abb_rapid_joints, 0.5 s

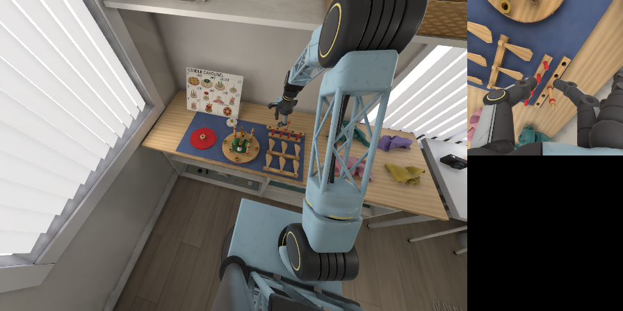R joints -16 38 -7 102 9 38 -22, 734 131 177, 5 3 -100, 90 42 5, 30, tips 0 -28 176, 30 124 157, 0 26 178, -30 124 157. Torso joints 524. Base. Camera 5 221 899, 49 13 -86, 26 -96 0
MoveAbsJ [-16.1,37.7,-7.4,101.7,9.2,38.3,-21.8], vmax, fine, tool0;
g_MoveTo 30.4;
Set_thumb [0.0,-27.7,175.5];
Set_index [30.3,124.1,157.2];
Set_middle [0.0,26.0,177.9];
Set_ring [-30.3,123.7,157.4];
Set_torso [524.1];
Set_base [0.0,0.0,0.0];

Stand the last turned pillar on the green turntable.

MoveAbsJ [-7.3,43.4,-5.3,91.9,7.8,41.7,-32.4], vmax, fine, tool0;
g_MoveTo 30.9;
Set_thumb [0.0,-28.5,175.5];
Set_index [30.3,124.3,157.0];
Set_middle [0.0,25.9,177.3];
Set_ring [-30.3,124.1,157.1];
Set_base [-0.1,0.0,0.0];
